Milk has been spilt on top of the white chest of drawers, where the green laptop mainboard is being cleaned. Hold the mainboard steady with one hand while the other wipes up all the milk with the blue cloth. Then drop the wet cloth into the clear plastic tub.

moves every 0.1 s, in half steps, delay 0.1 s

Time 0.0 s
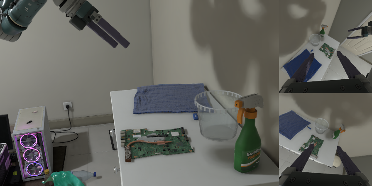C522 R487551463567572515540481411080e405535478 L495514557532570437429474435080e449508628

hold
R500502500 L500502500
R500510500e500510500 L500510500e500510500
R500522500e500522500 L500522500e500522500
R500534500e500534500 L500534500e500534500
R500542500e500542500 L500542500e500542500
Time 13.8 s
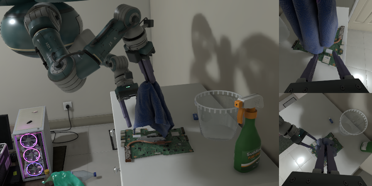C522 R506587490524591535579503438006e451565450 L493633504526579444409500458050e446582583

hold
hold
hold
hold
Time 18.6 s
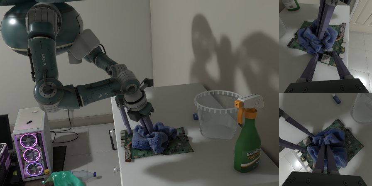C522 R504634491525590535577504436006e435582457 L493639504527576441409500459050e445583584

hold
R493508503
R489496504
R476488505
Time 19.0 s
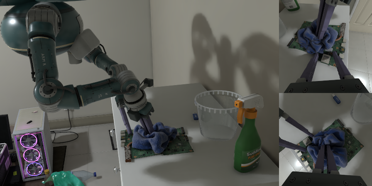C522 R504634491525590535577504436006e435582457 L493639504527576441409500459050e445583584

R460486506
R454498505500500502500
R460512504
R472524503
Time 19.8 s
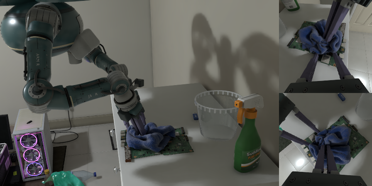C522 R497634491525590535577504436006e428582456 L493639504527576441409500459050e445583584

R495486507
R514484518
R532486530
R543498534
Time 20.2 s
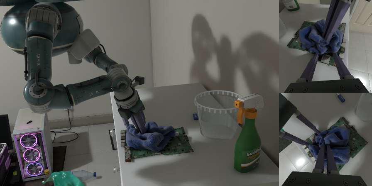C522 R499632493524591535577504436006e432582456 L493639504527576441409500459050e445583584

R537512532
R522524520
R509528513
R499522504
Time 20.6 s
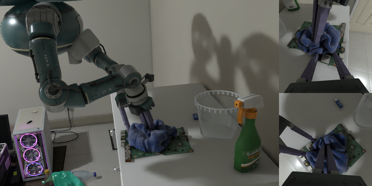C522 R505634498524591535577504436006e438584460 L493639504527576441409500459050e445583584

hold
R494500503
R494488499
R494482479
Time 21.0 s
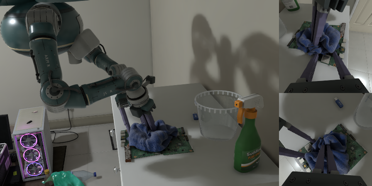C522 R506634498524591535577504436006e438584460 L493639504527576441409500459050e445583584

R492486459
R492500451
R492514459
R493524475
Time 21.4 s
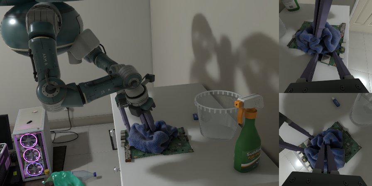C522 R505632490524591535577504436006e436581457 L493639504527576440409500459050e445583584

R494528491
R496522501
hold
R496496503
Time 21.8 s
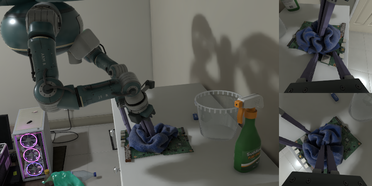C522 R505635488524590535577504436006e435582457 L493639504527576441409500459050e445583584

R501484506
R516480511
R534484518
R538498519
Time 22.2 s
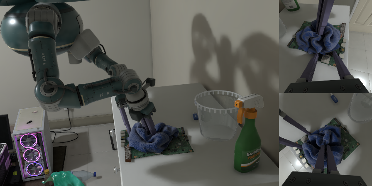C522 R507632488524591535577504436006e439581457 L493639504527576440409500459050e445583584

R532512518
R519524513
R505528507
R499522504
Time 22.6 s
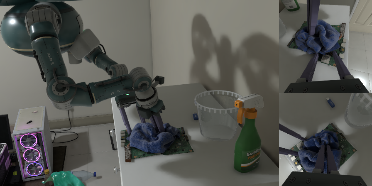C522 R513634491524591535577504436006e444582461 L493639504527576440409500459050e445583584

hold
R491498506
R488480511
R482454514e499486482
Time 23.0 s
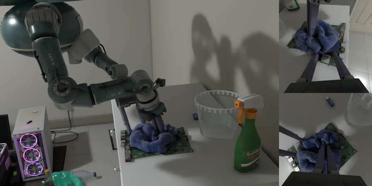C522 R513634491524591535577504436006e444582460 L493639504527576441409500459050e445583584

R483428516e502478477
R486410511e510472476
R493402507
R506402491
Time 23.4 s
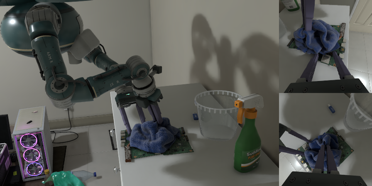C522 R511619493524591534577504436006e445578456 L493639504527576440409500459050e445583584

R522408475
R537414460
R544424453
R546434452
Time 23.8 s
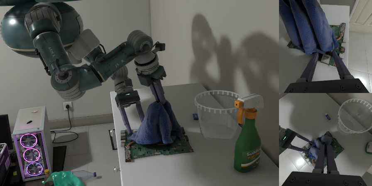C522 R518600486524591535577504436006e454569455 L493639504527576440409500459050e445583584

R541442457
R530456468
R520470478
R510488490
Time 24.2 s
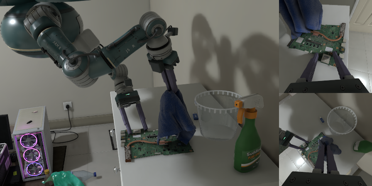C522 R524590479524591535577504436006e461562456 L493639504527576440409500459050e445583584

hold
hold
hold
hold
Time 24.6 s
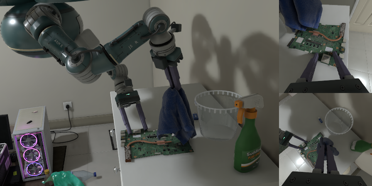C522 R525589478524591535577504436006e462562456 L493639504527576440409500459050e445583584

hold
R496504503
R494506503
hold
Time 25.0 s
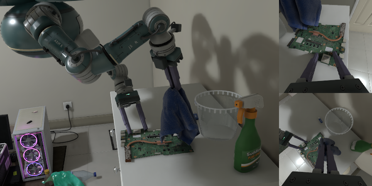C522 R525590478524591535577504436006e461562456 L493639504527576440409500459050e445583584

R494504503
hold
hold
hold
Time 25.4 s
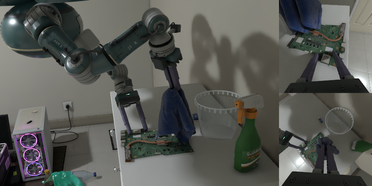C522 R525590478524591535577504436006e461562456 L493639504527576440409500459050e445583584

hold
hold
hold
hold
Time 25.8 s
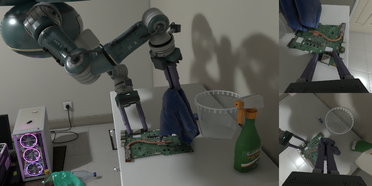C522 R525590478524591535577504436006e461562456 L493639504527576440409500459050e445583584

hold
hold
hold
hold
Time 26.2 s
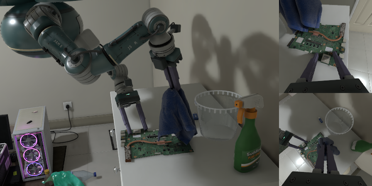C522 R525590478524591535577504436006e461562456 L493639504527576440409500459050e445583584

hold
hold
hold
hold
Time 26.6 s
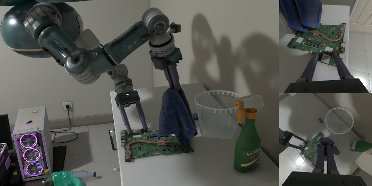C522 R525590478524591535577504436006e461562456 L493639504527576440409500459050e445583584

hold
hold
hold
hold
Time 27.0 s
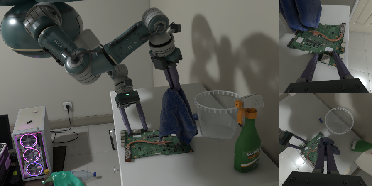C522 R525590478524591535577504436006e461562456 L493639504527576440409500459050e445583584

hold
hold
hold
hold
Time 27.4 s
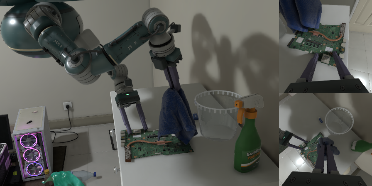C522 R525590478524591535577504436006e461562456 L493639504527576440409500459050e445583584

hold
hold
hold
hold
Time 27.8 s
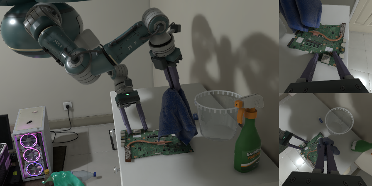C522 R525590478524591535577504436006e461562456 L493639504527576440409500459050e445583584

hold
hold
hold
hold
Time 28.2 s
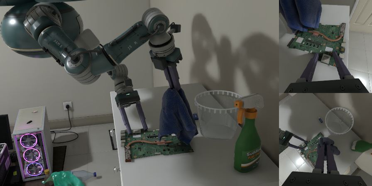C522 R525590478524591535577504436006e461562456 L493639504527576440409500459050e445583584

hold
hold
hold
hold
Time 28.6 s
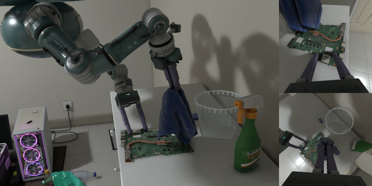C522 R525590478524591535577504436006e461562456 L493639504527576440409500459050e445583584

hold
hold
hold
hold
